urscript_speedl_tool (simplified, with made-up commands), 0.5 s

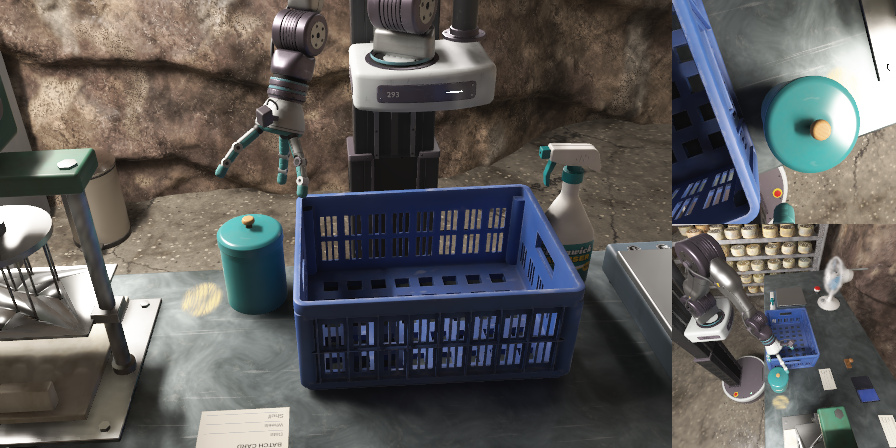R -123 491 903, -25 88 -39, -73 9 68, 119, tips 0 -74 120, 64 37 121, -64 37 121. Camera 1589, -2 54 84, 100 4 0

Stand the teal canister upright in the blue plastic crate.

speedl(in_tool([0.020, 0.098, 0.015, -0.10, 0.07, 0.17]), a=5)
rq_move(0)
set_thumb([0.000, 0.000, 0.000])
set_index([0.000, 0.000, 0.000])
set_middle([0.000, 0.000, 0.000])
